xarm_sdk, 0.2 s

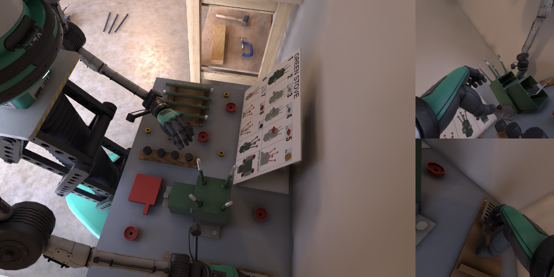R 576 -330 16, 11 0 -99, 99 0 11, 23, tips 16 20 106, 16 73 108, 6 44 74, -10 40 66, -21 39 60. L 372 15 127, 64 -65 -42, -29 30 -91, 60, tips 15 -9 124, 21 -85 125, 4 -85 125, -12 -85 122, -27 -87 110. Base. Camera 512 -371 883, -7 49 -87, 99 17 2
right.set_servo_cartesian([575.9, -329.8, 15.7, 173.7, -0.1, 90.2])
right.set_gripper_position(205)
right.move_thumb(16.4, 20.2, 106.2)
right.move_index(16.5, 73.1, 107.7)
right.move_middle(6.4, 43.5, 74.0)
right.move_ring(-10.0, 40.2, 66.1)
right.move_little(-21.3, 38.7, 60.1)
left.set_servo_cartesian([371.7, 15.0, 127.2, -114.8, 0.1, -135.6])
left.set_gripper_position(534)
left.move_thumb(15.2, -9.4, 124.5)
left.move_index(21.0, -84.6, 125.5)
left.move_middle(4.0, -84.7, 125.4)
left.move_ring(-12.5, -84.9, 121.6)
left.move_little(-27.1, -86.7, 109.5)
base.move(0.0, 0.0, 0.0)

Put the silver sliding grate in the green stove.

right.set_servo_cartesian([575.4, -330.3, 15.7, 173.7, -0.2, 90.2])
right.set_gripper_position(192)
right.move_thumb(16.9, 22.7, 106.3)
right.move_index(16.9, 70.6, 107.7)
right.move_middle(6.4, 43.5, 73.6)
right.move_ring(-10.1, 40.3, 66.3)
right.move_little(-20.7, 38.4, 60.0)
left.set_servo_cartesian([371.6, 14.9, 127.3, -114.8, 0.1, -135.6])
left.set_gripper_position(533)
left.move_thumb(15.4, -8.8, 124.5)
left.move_index(21.0, -84.4, 125.5)
left.move_middle(4.0, -85.4, 125.3)
left.move_ring(-12.5, -85.3, 121.6)
left.move_little(-27.1, -86.6, 109.5)
base.move(-0.1, 0.1, 0.0)
